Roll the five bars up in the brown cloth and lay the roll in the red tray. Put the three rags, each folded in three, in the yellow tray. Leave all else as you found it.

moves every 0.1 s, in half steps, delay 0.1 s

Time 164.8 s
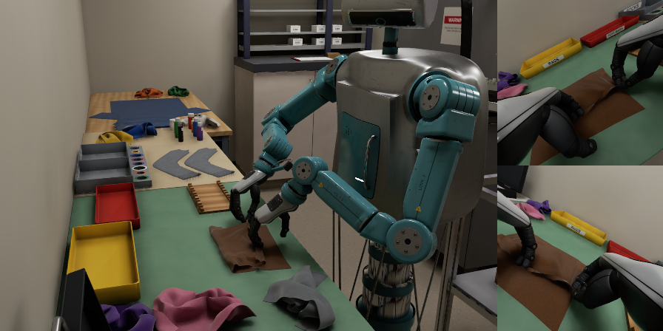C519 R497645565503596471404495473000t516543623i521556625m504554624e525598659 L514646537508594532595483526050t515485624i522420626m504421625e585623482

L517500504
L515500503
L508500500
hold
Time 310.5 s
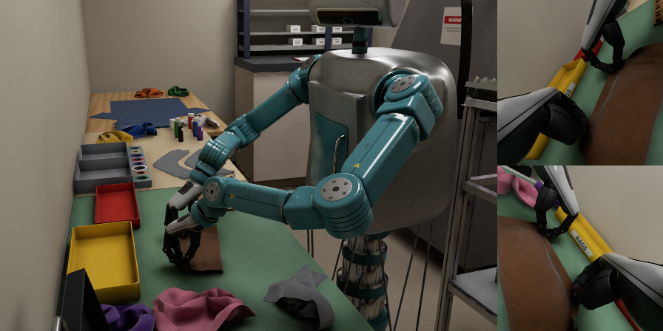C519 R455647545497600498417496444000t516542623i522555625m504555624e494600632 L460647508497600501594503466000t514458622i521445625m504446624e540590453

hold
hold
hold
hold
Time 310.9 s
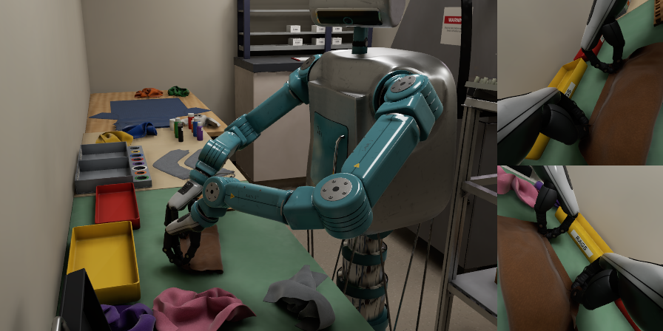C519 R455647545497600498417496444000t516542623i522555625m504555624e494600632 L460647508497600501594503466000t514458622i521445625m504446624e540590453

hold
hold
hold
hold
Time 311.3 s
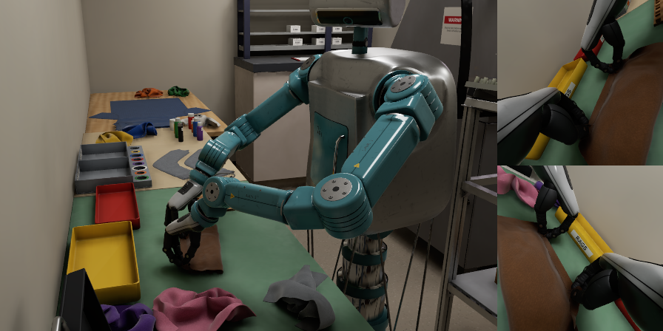C519 R455647545497600498417496444000t516542623i522555625m504555624e494600632 L460647508497600501594503466000t514458622i521445625m504446624e540590453

hold
hold
R498502500 L498504499
R496504501 L498506499
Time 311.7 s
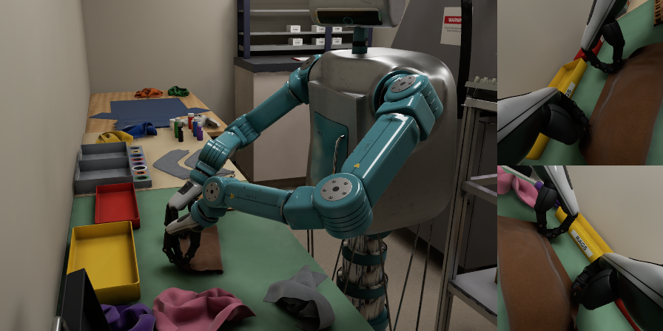C519 R455647545497600498417496444000t516542623i522555625m504555624e494600632 L460647508497600501594503466000t514458622i521445625m504446624e540590453

R494506501 L496506499
R496506501 L495506497
R498504500
R498502500
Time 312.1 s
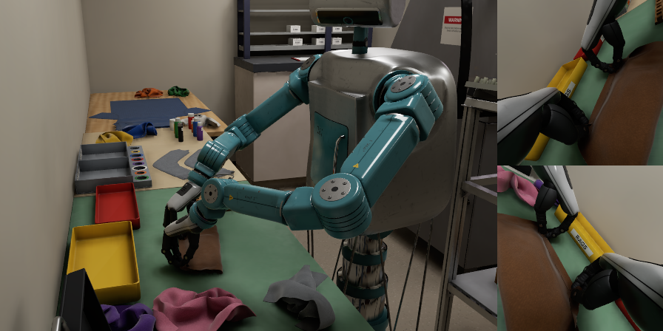C519 R454648545497600498417496444000t516542623i522555625m504555624e494600631 L459648508497600501594504466000t514458622i521445625m504446624e540590454

hold
hold
hold
hold
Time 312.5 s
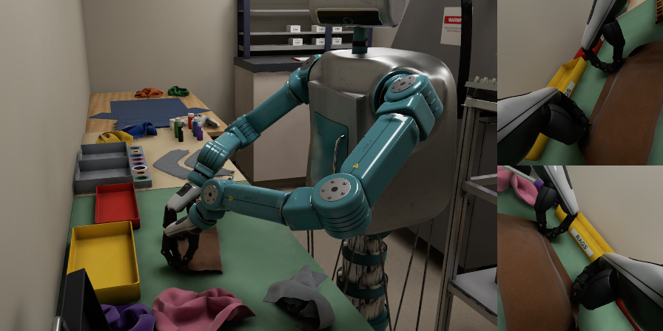C519 R454648545497600498417496444000t516542623i522555625m504555624e494600631 L459648507497600501594504466000t514458622i521445625m504446624e540590454

hold
hold
R498500500 L498500500
R496500499t500504499i499496499m500499500 L496500501t502496499i500504499m500499501
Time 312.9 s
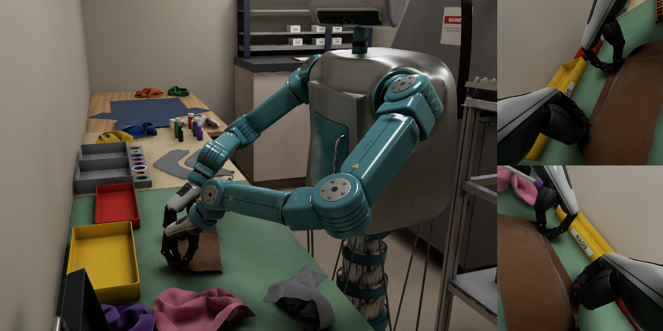C519 R454648545497600498417496444000t516542623i522555625m504555624e494600631 L459648507497600501594504466000t514458622i521445625m504446624e540590454

R495500497t500497501i499501500m500503501 L494500501t501503501i500499500m500496501
R495500495t500493501i500505500m500505501 L492500502t501508502i500496501m500495502
R495500495t500489501i500508500m500508501 L493500504t501512502i500492501m500493501e492494502
R495500495t500493501i500505501m500503501 L495500503t501507501i500495500m500497500
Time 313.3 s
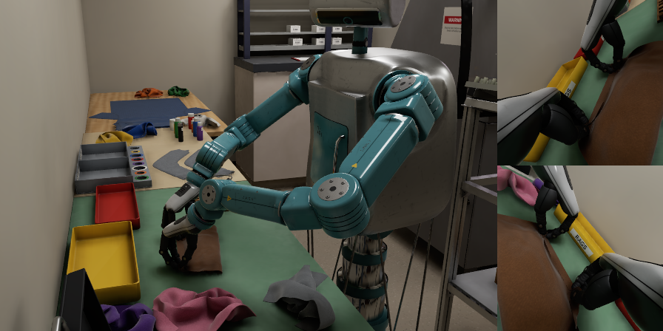C519 R453648545497600498417497444002t515539623i521556625m504557625e494600631 L458648508497600501594503466002t515461623i521444625m504443625e539590455

R495500495t500492501i500507501m500506501 L495500503t500508500i500493500m500494500
R495498497m500504500 L495498503t500504500
R498488499i500503500 L497488503
R500478500 L498478500i500499500
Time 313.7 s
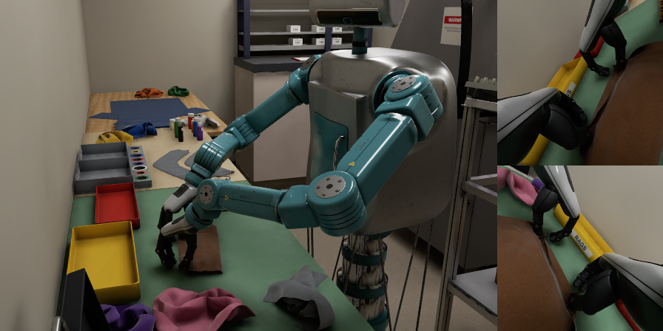C519 R452648544497600498417497444019t515530625i521564626m504564626e494600630 L457648508497600501594503466020t515471624i521436626m504436625e538590455

R500472500 L500472500
R500472500 L500472500
R500474500e490484502 L500472500
R500476500 L500476500
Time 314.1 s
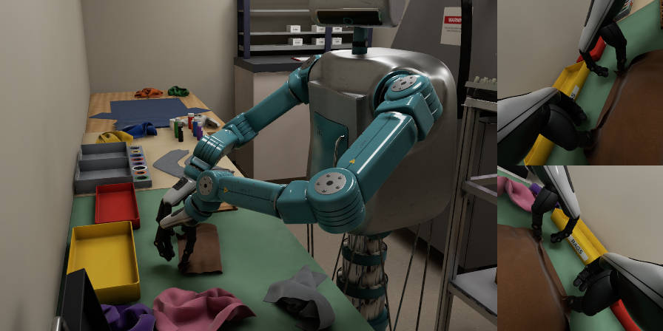C519 R452643544497600498417496444022t515528625i521565626m504565625e492598630 L456643508497600501594504466022t515472624i521435626m504435625e537588454

R500484500 L500486498
hold
L500498500
hold
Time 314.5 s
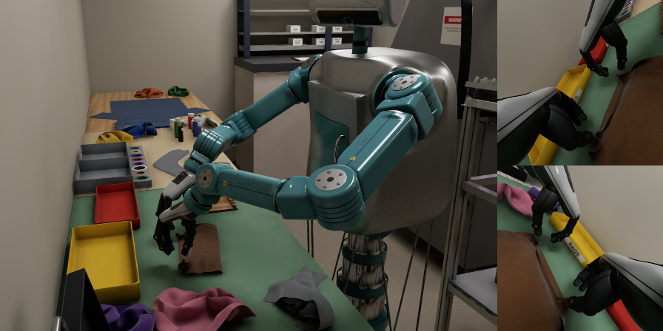C519 R452639544497600498417496444022t515528625i521565626m504565625e491596630 L456639508497600501594503466022t515472624i521435626m504435625e537586454

Rt500499500i500501500m500501500
R501500498 L501500496500504502500
R505498495500502500500t500498500i500502500m500502500 L502496491500508502500
R510496491500508500500t500496500i500504500m500504500 L504490483501516504500
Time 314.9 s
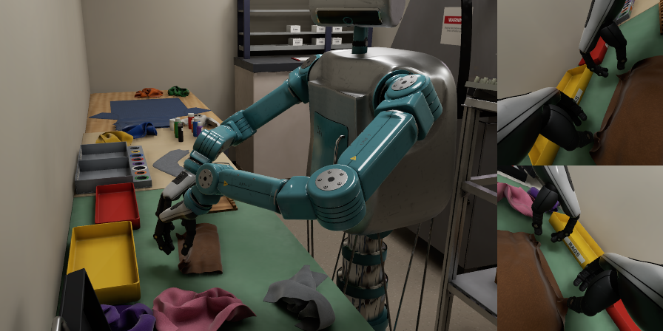C519 R452639544497600498417496444023t515528625i521566626m504566625e491596630 L456639508496600501593504464022t515472624i521435626m504435625e538586453

R514494488500510500500t500498500i500502500m500502500 L508486473503524505500
R518494488500512500500t500494500i500506500m500506500 L510484465503530505500
R519496485500514500500t500498500i500502500m500501500 L512482462503532505500
R521496483500516500500t500493500i500506500m500506500 L510480463506534507500
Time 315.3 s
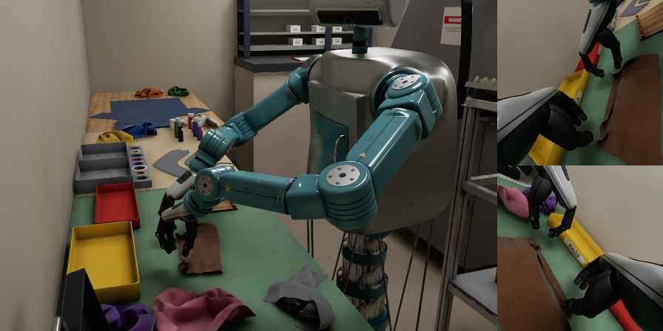C519 R455638541497600498413496451032t515523625i521571626m504571625e492597627 L458636502493600504585508448022t515472624i521435626m504435625e541583448

R523494484502516500500t500499500i500501500m500501500 L508482463506534507500
R525496484502514500500t500494500i500506500m500506500 L506486466505534505500
R524500482500514500500t500499500i500501500m500501500 L505490470505534505500
R526502481500516500500t500493500i500506500m500506500 L505494476505534505500
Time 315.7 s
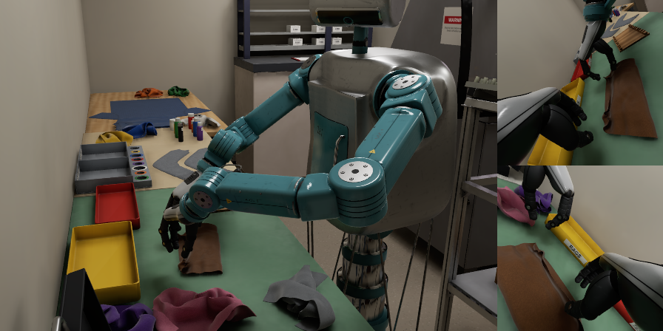C519 R460637538497600499408497461041t515519625i521575626m504575625e493600621 L460632494490599510569514429022t515472624i521435626m504435625e545580444

R528504481502516500500t500499500i500501500m500501500 L504494481505534505500
R530506480501516498500t500494500i500506500m500506500 L500496484507536504500
R528506481500516498500t500499500i500501500m500501500 L500498484507536502500
R528508481500514498500t500493500i500506500m500506500 L500498484505534503500
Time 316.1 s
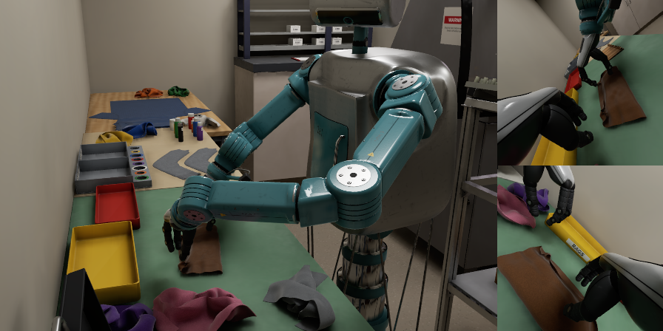C519 R466638534498600499404498473050t515515625i521579626m504579626e495602614 L460631490490598518548520415022t515472624i521435626m504435625e543581446

R527512483502514500500t500498500i500501500m500501500 L500498484505532503500
R525520484502514500500t500493500i500506500m500506500 L501500485505530503500
R521524485500512500500t500491500i500509500m500509500e511508477 L501498487505524503500
R514518490 L500498492502514501500
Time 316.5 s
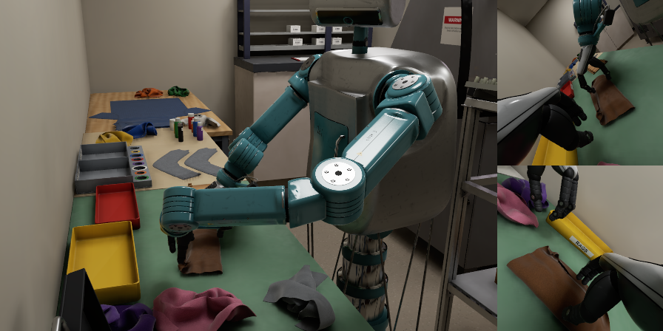C519 R472641530499600500401499483060t515509625i521584626m504584626e499605608 L461631487493597524526525407022t515472624i521435626m504435625e537582451

R505506497500502500500
hold
hold
R498506500t501500500
R499512502t501503500i500499500m500499500
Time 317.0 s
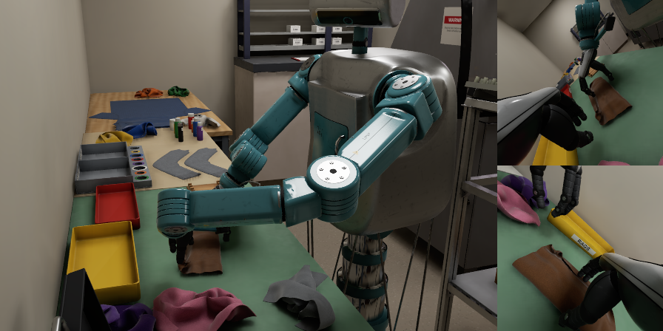C519 R473643529498600500401498485073t515503625i521591626m504591626e499606606 L461631487493597525523526406022t515472624i521435626m504435625e535581452

R500514502t500501500
R500512500500500502500t500502500
R500512500t500499500i500501500m500501500
R498510499499500502500t500497500i500502500m500502500
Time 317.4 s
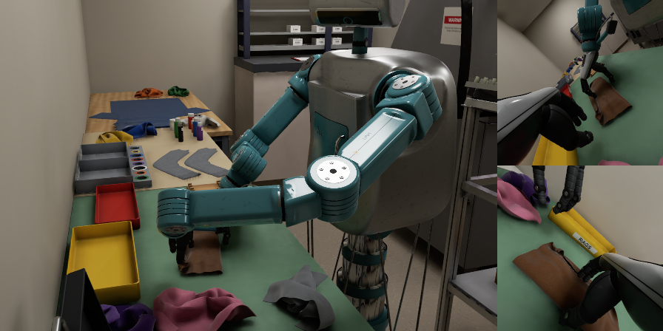C519 R473645530498600500401498485071t515504625i521590626m504590626e500606606 L461631487493597525523526406022t515472624i521435626m504435625e535581452

R498508499
R498510500
R498510500
R498510500501500498500i499500500m500501500
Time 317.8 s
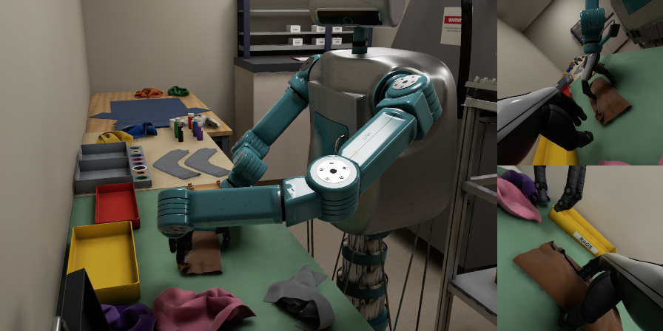C519 R472647529497600499401496485076t515502625i521593626m504592625e500607607 L461631487493597525523526406022t515472624i521435626m504435625e535581452

R498510500501500496500
R500508500
R500504500i500499500
R500504500
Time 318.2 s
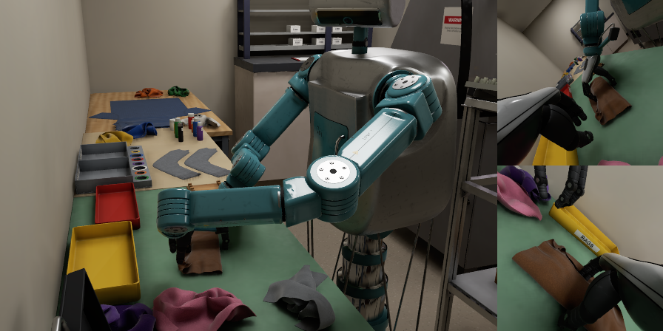C519 R472649529498600500401498485077t515501625i520594625m504593625e501607607 L461631487493597525523526406022t515472624i521435626m504435625e535581452

Ri501498500
hold
Rt500501500i500497500m500497500
Rt500502500m500499500
Rt500507500i500494500m500497500
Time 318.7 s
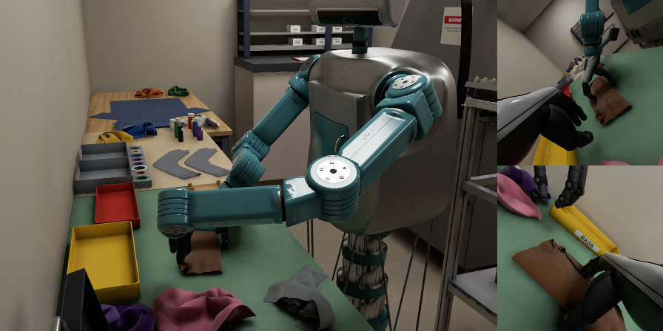C519 R472649529498600500401498485077t515501625i521593625m504592625e501607607 L461631487493597525523526406022t515472624i521435626m504435625e535581452

Rt501514500i500491501m500495500
Rt501514500i500490501m500494500
R502504500t501517499i500487500m500493500
R502504501500498500500t501518499i500486500m500492500
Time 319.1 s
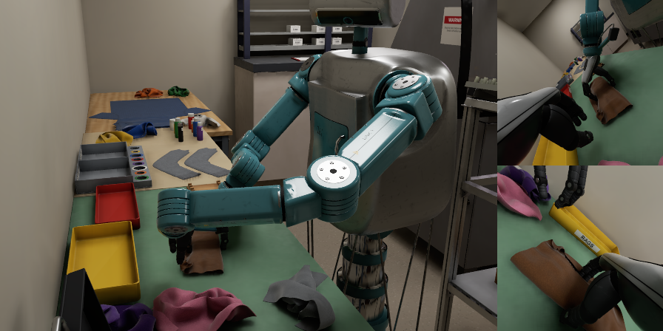C519 R472649529498600500401498485069t515506625i521590626m504590625e501607607 L461631487493597525523526406022t515472624i521435626m504435625e535581452

Ri500486500
Rt501518499i500485500m500492500
hold
hold
R504504499
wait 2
R502502501
R502500501
R502498500
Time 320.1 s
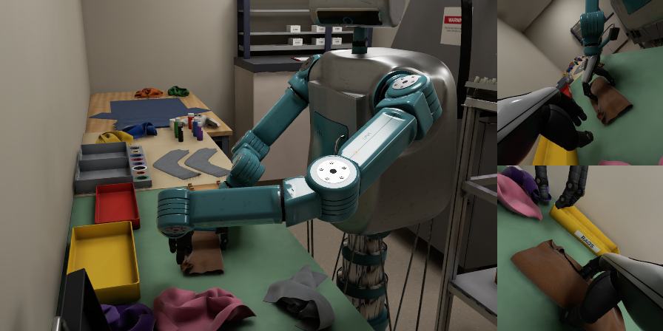C519 R472649529498600500401498484068t516507625i521589626m504589625e501607607 L461631487493597525523526406022t515472624i521435626m504435625e535581452

R502496500m500492499
R502494500
R502492500
R500494500
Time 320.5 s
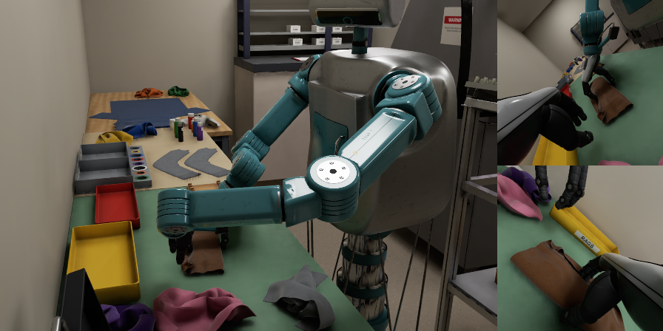C519 R472648529498600500401498484067t516507625i521589626m504589625e500607607 L461631487493597525523526406022t515472624i521435626m504435625e535581452

R500496500t501519499m500492500
R500500500t501519498i499486499m500493500
R500502500t501517498
R498502500t501511499i500492499
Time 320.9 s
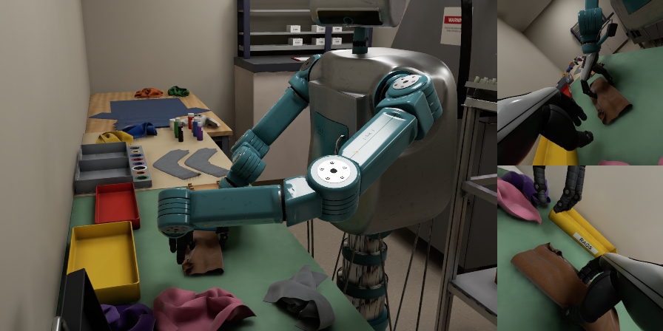C519 R472646529498600499401498484058t515511625i521584626m504584625e500607607 L461630487493597525523526406022t515472624i521435626m504435625e535581452

R498502500t500506500i500495500m500496500
R498502500i500495500
Rm500496500
Rt501509500i500494500
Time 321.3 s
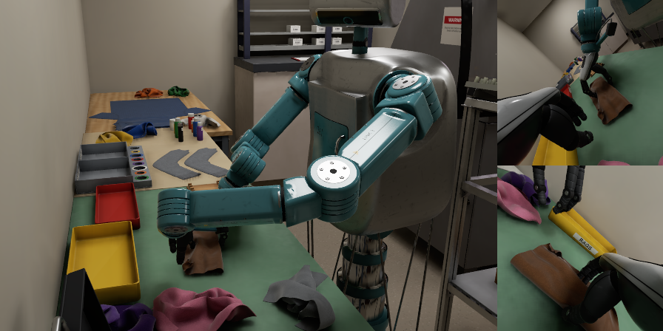C519 R472646529498600499401498484057t515510625i521582625m504583625e500607607 L461631487493597525523526406022t515472624i521435626m504435625e535581452

Rt501510499
Rt501511499i500493499m500496499
Rt501512498
Rt501513498i500492499m500495499
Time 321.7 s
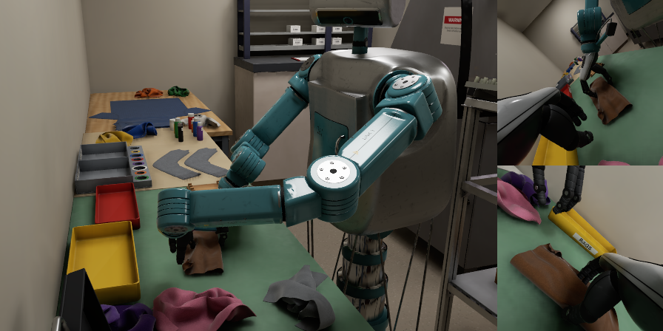C519 R472646529498600499401498484056t515511625i521581625m504582625e500607607 L461630487493597525523526406022t515472624i521435626m504435625e535581452

Rt501511499i500494500
Rt500507500i500496500m500497500
Rt500507500m500497500
hold
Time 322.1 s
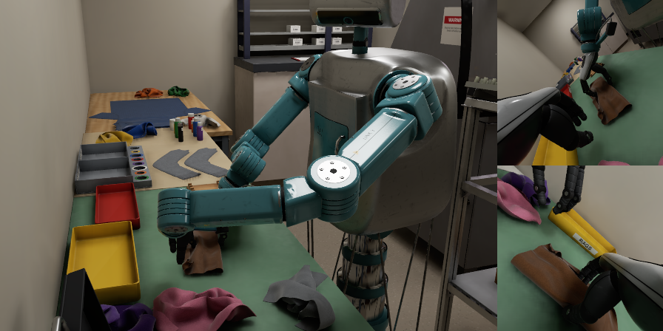C519 R472645529498600499401498484052t515512624i521579625m504580625e500607607 L461630487493597525523526406022t515472624i521435626m504435625e535581452

Rt500509499i500495500
R500504502t500511499m500497500
R500502502t501512499i500494500m500496500
R499500502
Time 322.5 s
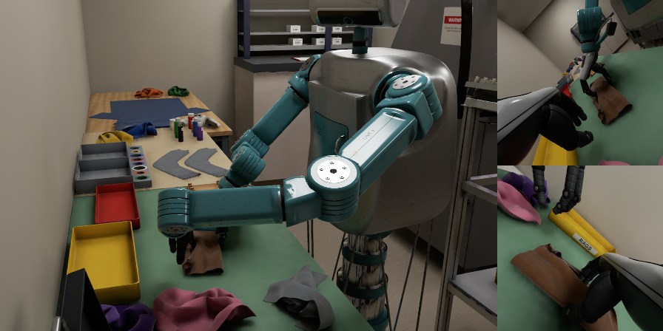C519 R472645529498600499401498484052t515512624i521579625m504580625e500607607 L461630487493597525523526406022t515472624i521435626m504435625e535581452

R498498500t500510499
R498498500m500497500
R498498500t500508499i500495499m500497500
R498496500t500508499i500495499m500496500
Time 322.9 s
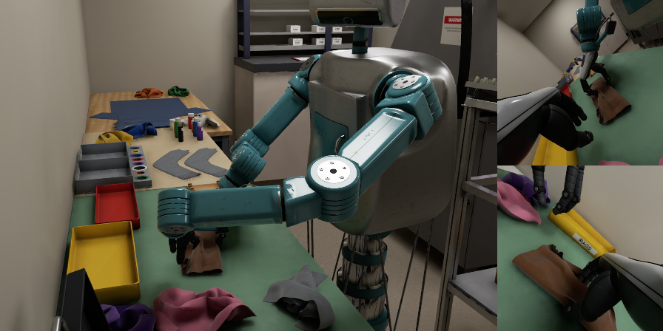C519 R472645529498600500401498484041t515519624i521574625m504576625e500606607 L461631487493597525523526406022t515472624i521435626m504435625e535581452

R500494500t500507499i500495499m500495499
R500494500t500507499i500495499m500495499
R500496500t500496502i500502501m500500501
R500498500t500499502i500499501m500497501
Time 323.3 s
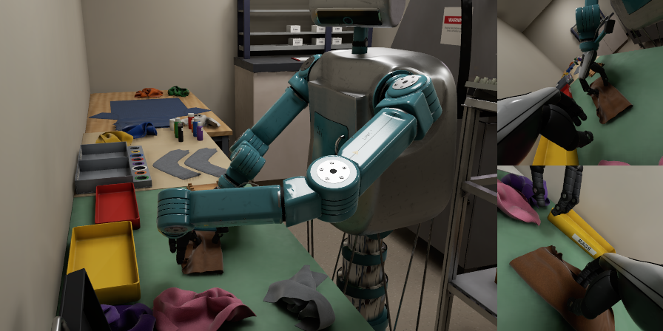C519 R472644529498600500401498484026t515528623i521568624m504571624e500606607 L461631487493597525523526406022t515472624i521435626m504435625e535581452

Rt500500501m500497501
Rt500504500i500496500m500495500
Rt500505500i500496500m500495500
Ri500496500m500495500
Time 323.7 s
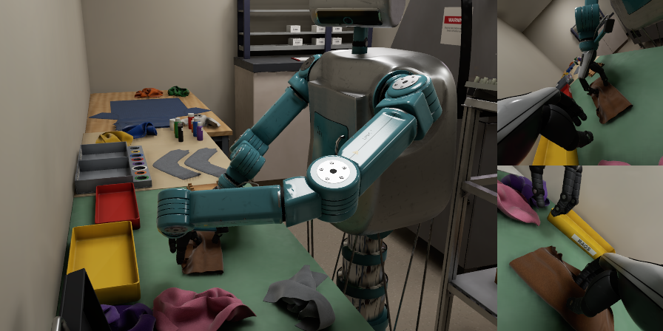C519 R472643529498600500401498484025t515528624i521567625m504568625e500606606 L461631487493597525523526406022t515472624i521435626m504435625e535581452

Rt500504500i500496500m500495500
Rt500504500i500496500m500495500
Rt500504500i500496500m500495500
Rt500504500i500496500m500495500
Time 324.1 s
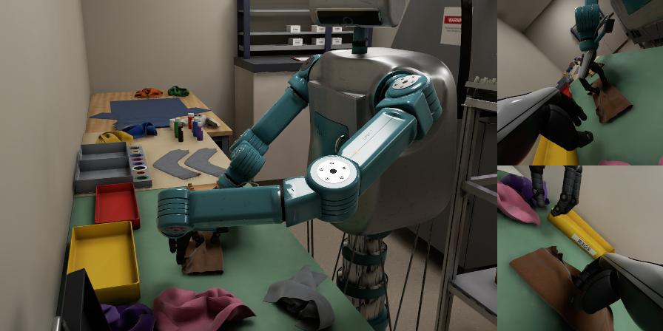C519 R472644529498600500401498484015t516532624i521562625m504562625e500606606 L461631487493597525523526406022t515472624i521435626m504435625e535581452

Rt500504500i500496500m500495500
Rt499504500i500496500m500495500
Rt499504500i500495500m500494500
Rt500505500i500495500m500494500
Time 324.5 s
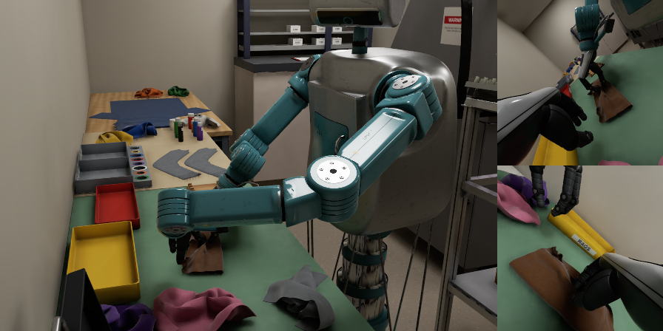C519 R472644529498600500401498484005t515537624i521558625m504556626e500606606 L461631487493597525523526406022t515472624i521435626m504435625e535581452

Rt500505500i500495500m500494500
Rt500506500i500495500m500494500
Rt500506499i500494499
Rt500507499i500493498
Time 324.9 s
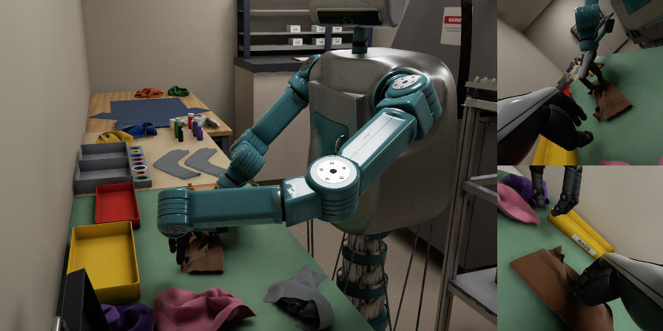C519 R472644529498600500401498484000t515540625i521554626m504550627e500606606 L461631487493597525523526406022t515472624i521435626m504435625e535581452

Rt501511496i500492497m501495497
Rt502518494i499489496m501493496
Rt502523491i498486494m501491495
hold
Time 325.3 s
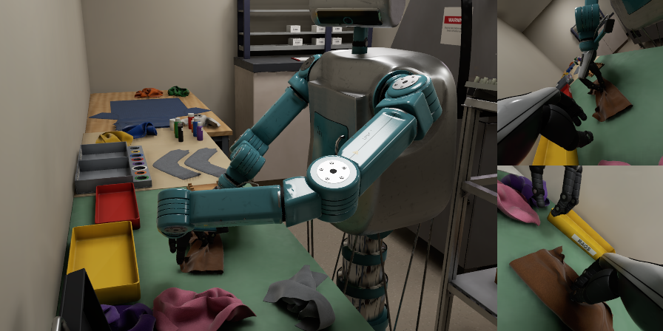C519 R472644529498600500401498484000t515540626i522551626m504549627e500606606 L461631487493597525523526406022t515472624i521435626m504435625e535581452

hold
hold
hold
R496500499
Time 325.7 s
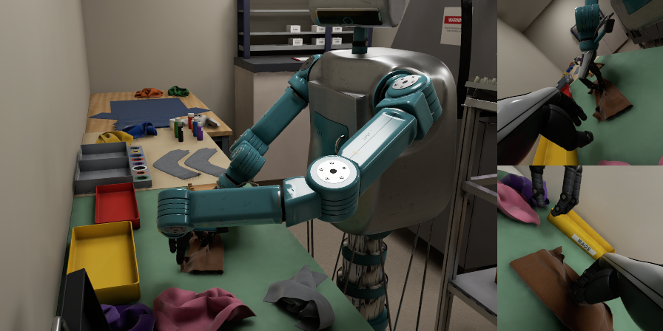C519 R472644529498600500401498484000t514541625i521551626m503548626e500606606 L461631487493597525523526406022t515472624i521435626m504435625e535581452

R492502500t503520492i499487495m502493496
R489502498i499488495
R487502499t502519493
R489500498t502518493
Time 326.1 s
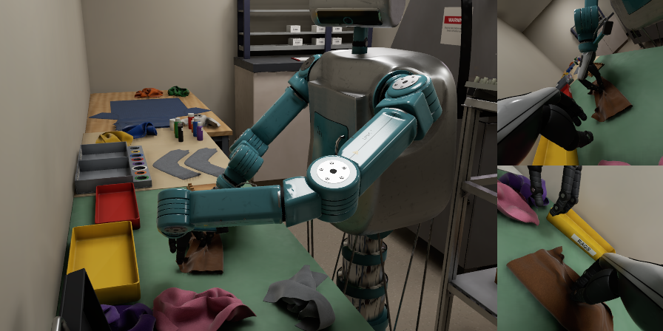C519 R471644529498600500401498484000t514541625i520551626m504548626e499606606 L461631487493597525523526406022t515472624i521435626m504435625e535581452

R489500498i500489495
R489502498
R489502498i500489496
R489502498t502517494m500493496
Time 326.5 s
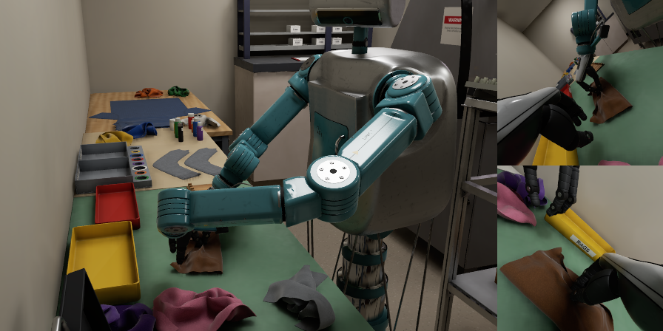C519 R468644529498600500401498484000t515541625i521551626m505548626e499605606 L461631487493597525523526406022t515472624i521435626m504435625e535581452

R489502498
R489502498t501517494i498490496
R489500498
R494500499
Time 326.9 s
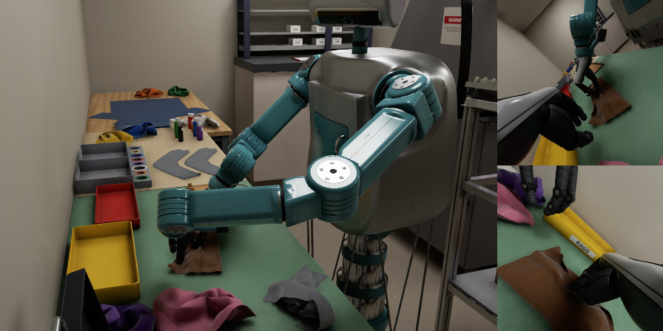C519 R466644529498600500401498484000t515540625i522550626m504548626e498605606 L461631487493597525523526406022t515472624i521435626m504435625e535581452

hold
hold
hold
hold
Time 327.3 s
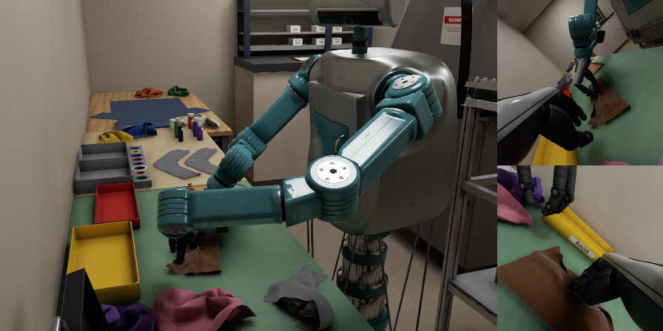C519 R465644529498600500401498484000t515540625i522551626m504548626e498605606 L461631487493597525523526406022t515472624i521435626m504435625e535581452

R498500500501498494500t501515495i498492497m500495497
R498500500501498487500t501510497i498495498m500498498
R496500501503498487500t500499499i499505500m500507499
R498500500503498487500t500501499i500501500m500503499
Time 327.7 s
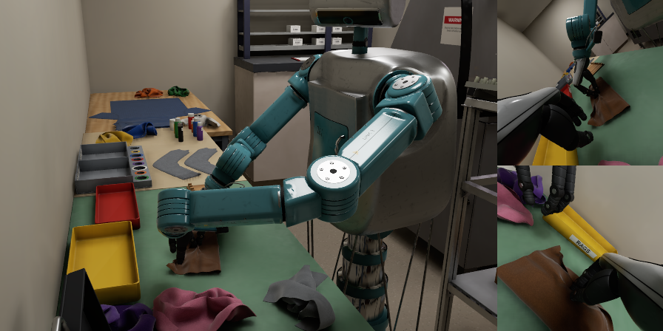C519 R465644529503600500401503483000t515540625i521551626m504549626e498604605 L461631487493597525523526406022t515472624i521435626m504435625e535581452

R498500500503498485500t500495499i500507500m500508499
R499498502503498485500t501498499i500502499m500503500
R497498503503496485500t501493500i500507499m500507500
R498500500503498487500t500498500i500502499m500502500
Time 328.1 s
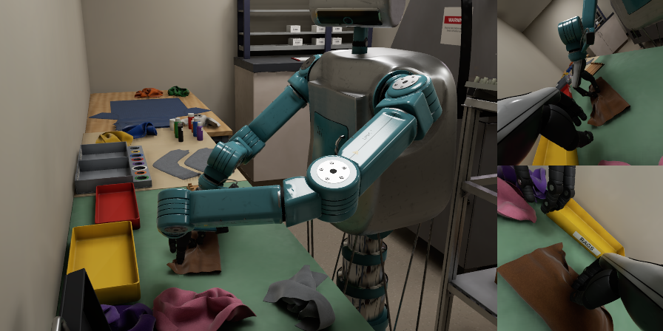C519 R465644529513599502403514482003t515538624i521556626m504556625e497603604 L461631487493597525523526406022t515472624i521435626m504435625e535581452

R502500500t500493500i500507500m500507500
R504500501t500497500i500502500m500503500
R505500503t500492500i500507500m500508500
R506502501499500502500t500497500i500502500m500503500
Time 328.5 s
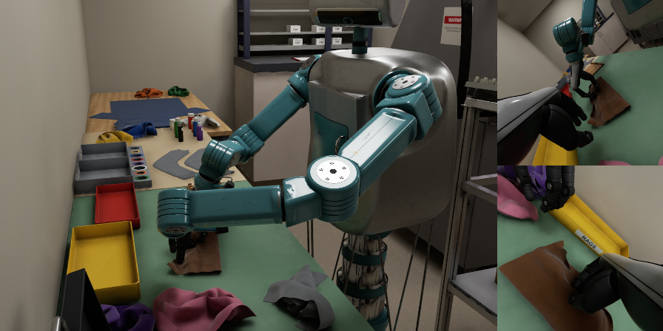C519 R465644529519598504404520482014t515532624i521562625m504562625e496602603 L461631487493597525523526406022t515472624i521435626m504435625e535581452

R506502501499502504500t500493500i500507500m500507500
R504500501t500497500i500503500m500502500
R504500501500502502500t500492500i500509500m500507500
R504502501t500498500i500504500m500502500
